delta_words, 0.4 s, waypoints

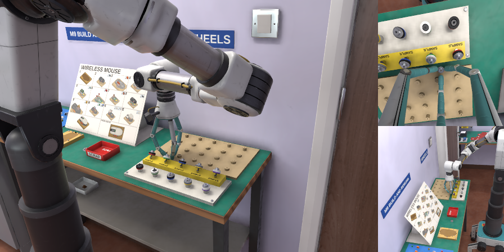R -89 515 934, 0 100 0, -33 0 94, 21, tips 0 -16 199, 15 8 199, -14 8 200. Camera 545, -2 40 92, 100 5 0

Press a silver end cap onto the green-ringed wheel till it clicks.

R down 6 tipaway 0 close 1t500501500i500500500m501499500
